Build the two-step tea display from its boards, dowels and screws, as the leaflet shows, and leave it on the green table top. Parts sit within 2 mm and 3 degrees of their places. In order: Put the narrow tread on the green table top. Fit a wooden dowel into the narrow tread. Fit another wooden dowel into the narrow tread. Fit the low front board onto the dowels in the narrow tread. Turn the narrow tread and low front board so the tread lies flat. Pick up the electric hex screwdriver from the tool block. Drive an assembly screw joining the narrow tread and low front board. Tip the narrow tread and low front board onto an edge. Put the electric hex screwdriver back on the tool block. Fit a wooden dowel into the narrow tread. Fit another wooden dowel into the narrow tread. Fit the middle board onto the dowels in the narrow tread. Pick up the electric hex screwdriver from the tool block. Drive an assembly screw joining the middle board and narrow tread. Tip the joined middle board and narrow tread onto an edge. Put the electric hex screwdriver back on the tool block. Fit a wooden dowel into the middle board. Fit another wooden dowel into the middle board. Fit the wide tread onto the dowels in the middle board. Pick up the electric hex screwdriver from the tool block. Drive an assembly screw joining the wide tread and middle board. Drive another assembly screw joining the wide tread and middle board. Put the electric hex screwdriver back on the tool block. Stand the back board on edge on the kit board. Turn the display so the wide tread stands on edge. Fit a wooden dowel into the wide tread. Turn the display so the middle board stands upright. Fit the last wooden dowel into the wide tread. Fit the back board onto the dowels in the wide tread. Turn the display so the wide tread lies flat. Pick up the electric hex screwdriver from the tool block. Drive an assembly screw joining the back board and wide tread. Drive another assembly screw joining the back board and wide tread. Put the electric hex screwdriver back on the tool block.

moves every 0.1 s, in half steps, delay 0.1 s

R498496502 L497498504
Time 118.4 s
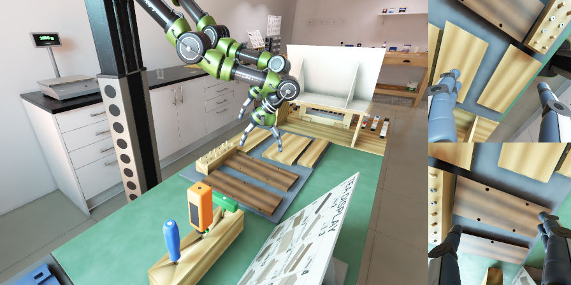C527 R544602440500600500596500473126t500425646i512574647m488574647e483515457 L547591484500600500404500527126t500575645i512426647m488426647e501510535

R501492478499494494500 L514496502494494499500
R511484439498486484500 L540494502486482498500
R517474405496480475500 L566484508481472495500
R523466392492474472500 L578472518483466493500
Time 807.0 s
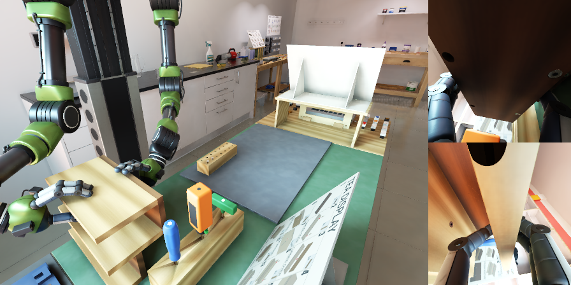C527 R426586350592490539492401493008t500489644i512513646m488514647e379560412 L440597367471491405493599492126t500572646i512429647m488429646e451561504

Lt500488500i500512500m500513500
Li500512500m500512500
Lt500494500i500503500m500502500
Lt500490503i500507503m500509503
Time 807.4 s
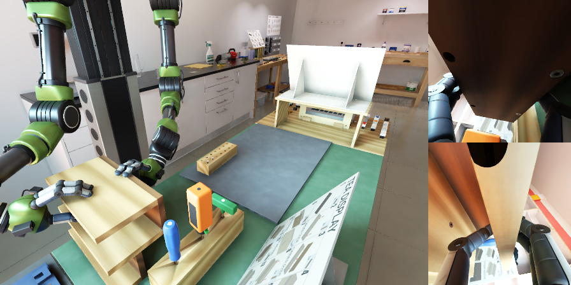C527 R426586350592490539492401493008t500489644i512513646m488514647e378560412 L440597367471491405493599492108t500563645i512438646m488438646e451561504

Lt500469502i500523503m500525503
L499498504t500450496i500541500m500542500
Lt500450495i500541500m500542499
Lt500448492i500543498m500545497
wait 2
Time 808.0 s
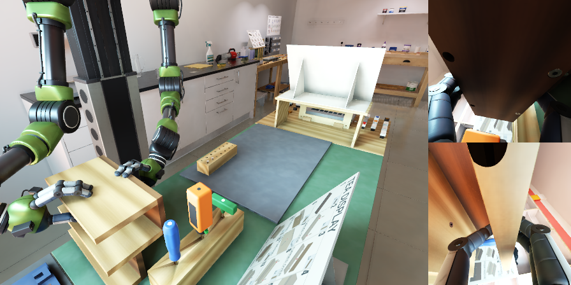C527 R426586349592490539492401493008t500489644i512513646m488514646e378560412 L440597367471491405493599492103t500560646i512439647m488439647e451561504

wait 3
Rt500520489i500481492m500480491
R498500502t500499500i500499500m500499500
Rt500499500i500501500m500501500
R500500502t500498500i500503500m500503500
Rt500498499i500503499m500503499
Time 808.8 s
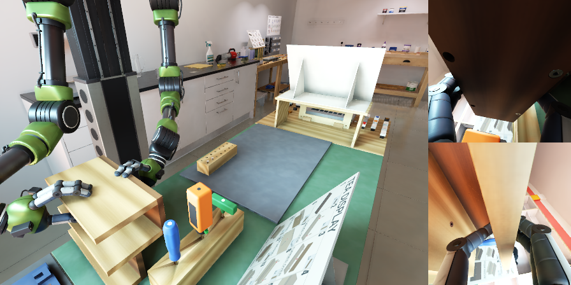C527 R426586349592490539492401493013t500486644i512516647m488516647e378560412 L440597367471490405493599492103t500560646i512440647m488439647e451561504

Rt500492500i500507499m500507499
Rt500491501i500507500
Rt500492501
Rt500496501
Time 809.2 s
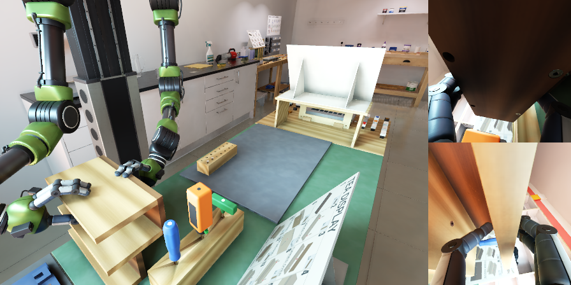C527 R426586349592490539492401493027t500479645i512522646m488523646e378560412 L440597367471490405493599492103t500560646i512440647m488439647e451561504

Ri500501500
hold
Rt500499500
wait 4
R479500495
R444504479
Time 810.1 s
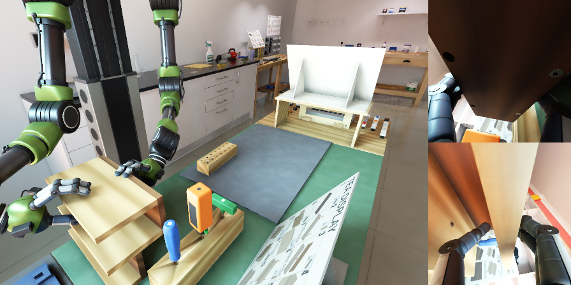C527 R426586349592490539493401493031t500475645i512524647m488524646e378560412 L440597367471490405493599492103t500560646i512440647m488439647e451561504

R421506464496498501500t500503499i500497499m500498499
R418504453487496504500t500516495i500487497m500488497
R437500448478492509500t500505499i500496499m500496499 L499486504507500495500
R463496450470488514500t500515494i500486495m500488496 L501466504519500485500
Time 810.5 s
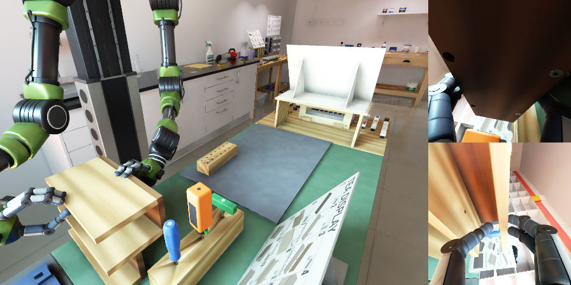C527 R413587342591493540494400497018t500484643i512520646m488518645e375556404 L440597367471491405493599492103t500560646i512440647m488439647e451561504

R482492457463484515500t500493503i500503501m500504502 L507448505528500478500
R493488469461482516500 L513440506535498473500
R495484483461482518500i500508503 L513440508535498471500t500446493i500540498m500542497
R495484493461484518500 L511444508535496473500
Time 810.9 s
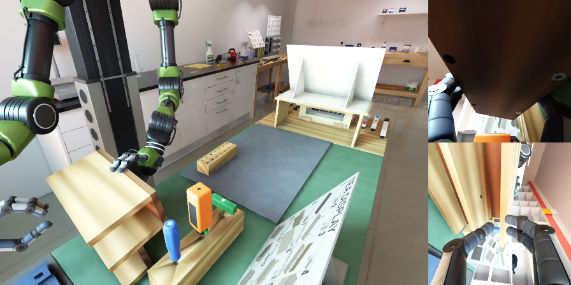C527 R409587334587511549502402518022t500480645i512519646m488519646e373552396 L441591367470510405508599508103t500561645i512441647m488440647e450562506

R494484501461484518500 L509452505535496473500
R491486507461484518500 L508456501532496475500
R489484508460484520500 L506462501532498475500i500538498m500540498
R488486510461486518500 L504468503532498477500
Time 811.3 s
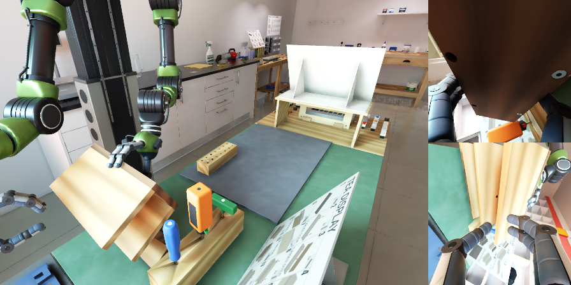C527 R407585334579534552511410542026t500478645i512521647m488521646e375553398 L443585368477536410525592530103t500562645i512442647m488441647e450560500

R489482504461488518500 L504472503530500474500
R494478501459488516500 L504478503530500474500
R503466492457488514500 L504484503530500474500
R520454487458488512500 L504490503530498474500
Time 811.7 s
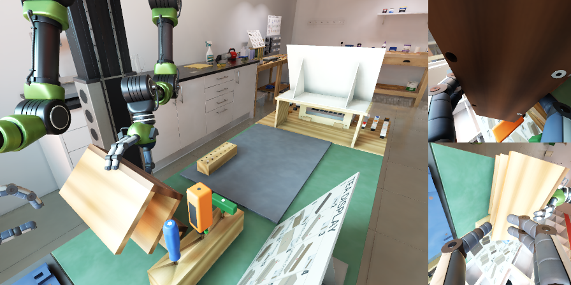C527 R406582333570555546516425564026t500478645i512521647m488521647e377556403 L445583368485558420540578549103t500562645i512442647m488441647e448556491

R524454486466492509500 L504496503530498474500
R519470493481496505500 L505500505530500474500
L505506505532500475500
R501496504498500500500 L503512505533500473500
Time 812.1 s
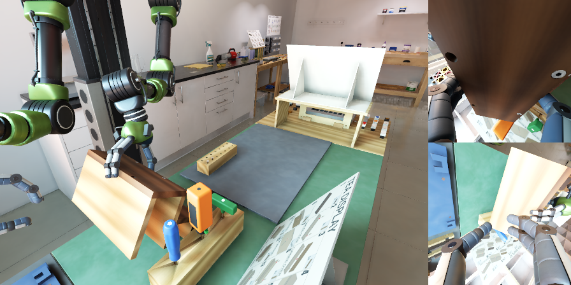C527 R409576331564566538516439578026t500478645i512521647m488521647e379557405 L446585369497574433551559563103t500562645i512442647m488441647e445551481

L503518505533498473500
L505524507533498473500
L505528507533498473500
L505532507530498474500i500540498m500541498
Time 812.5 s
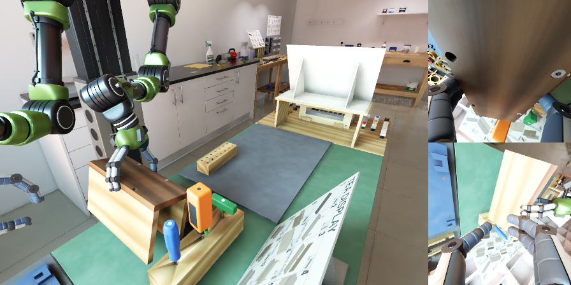C527 R409576331564566538516439578026t500478645i512521647m488521647e379557405 L448591369511586449558536573103t500562645i512442647m488441647e442544472

L503534507528500476500
L503534505526500478500
L501524506519500483500
L499510508
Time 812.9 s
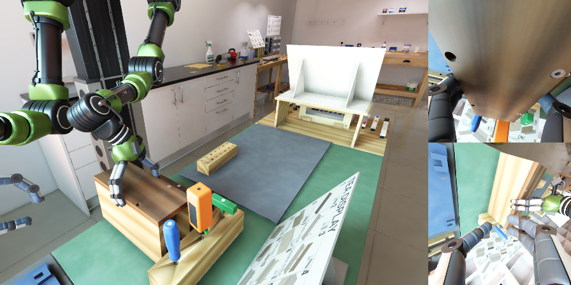C527 R409576331564566538516439578026t500478645i512521647m488521647e379557405 L449599369523590464562515577103t500562645i512441647m488441647e438535462

L499498508505500497500
hold
hold
hold
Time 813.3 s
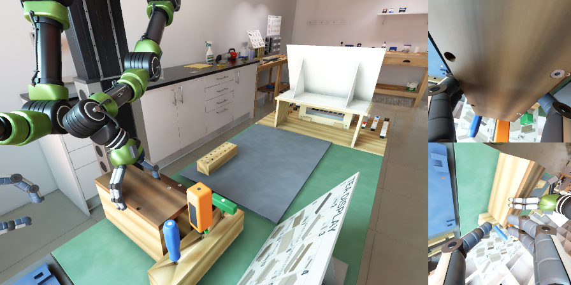C527 R409576331565566538516439578026t500478645i512521647m488521647e379557405 L449600369526591467562511578103t500561645i512441647m488440647e437531459

hold
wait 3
L499500504t500472501i500521501m500522501
Lt500501500i500500501m500500501
Lt500501500i500499500m500498500
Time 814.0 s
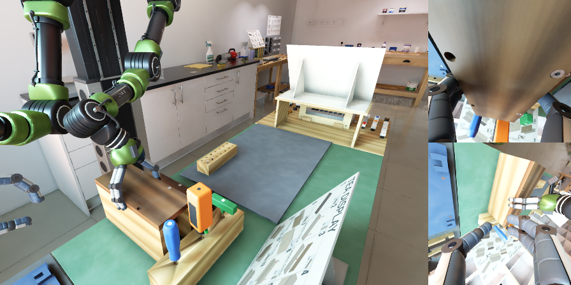C527 R409576331565566538516439578026t500478645i512521647m488521647e379557405 L449600369526591467562511578104t500562645i512441647m488440647e437531458

Lt500502500i500498500m500498500
Lt500503500i500497500m500497500
Lt500508500i500492500m500492500
Lt500509501i500490500
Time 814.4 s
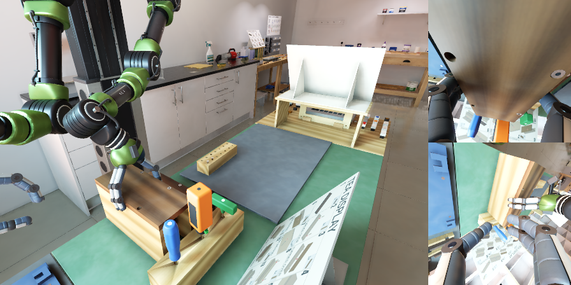C527 R409576331565566538516439578026t500478645i512521647m488521647e379557405 L449600369526591467562511578111t500565645i512438647m488437647e437530458

Lt500505501i500494500
hold
Lt500499500i500501500m500499500
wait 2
L499496504
